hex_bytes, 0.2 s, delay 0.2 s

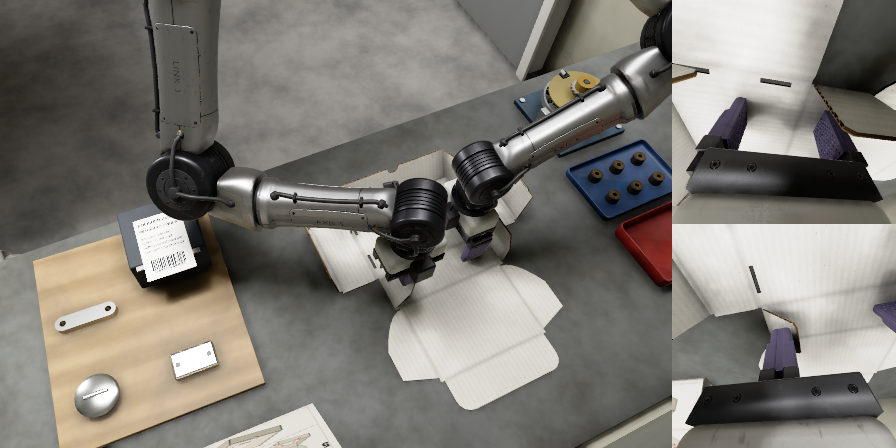R 126 810 408, 0 100 0, 91 0 42, 0. L 235 852 509, 0 100 0, 41 0 -91, 83. Base. Camera 866, 2 85 52, 100 -2 0

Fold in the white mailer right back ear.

80C7CA784800800800FFF8008008008008008001C2800800800
